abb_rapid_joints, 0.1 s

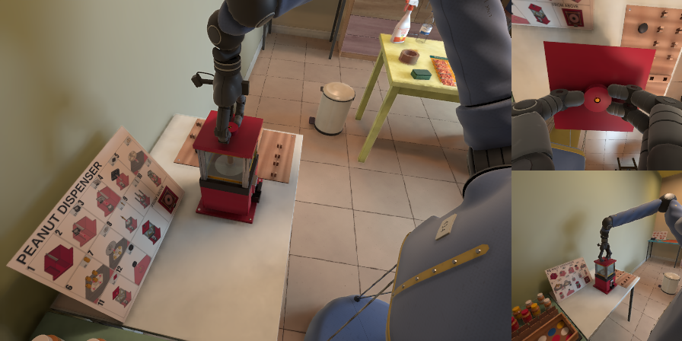R joints 141 19 -126 104 -64 42 -117, 718 -57 289, -1 -1 -100, 28 -96 1, 33, tips 0 -30 158, 15 25 160, -15 26 160. Torso joints 498. Base. Camera 402 451 788, 28 -61 -74, -89 -46 5
MoveAbsJ [140.8,18.5,-125.9,103.7,-63.6,42.3,-116.9], vmax, fine, tool0;
g_MoveTo 33.1;
Set_thumb [0.0,-30.0,158.2];
Set_index [15.2,25.4,159.7];
Set_middle [-15.2,25.9,160.0];
Set_torso [498.0];
Set_base [0.0,0.0,0.0];

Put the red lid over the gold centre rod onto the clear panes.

MoveAbsJ [140.5,18.6,-125.9,103.9,-63.4,41.9,-116.7], vmax, fine, tool0;
g_MoveTo 18.5;
Set_thumb [0.0,-19.1,153.8];
Set_index [15.2,15.8,155.5];
Set_middle [-15.2,15.3,155.6];
Set_base [-0.1,0.0,0.0];
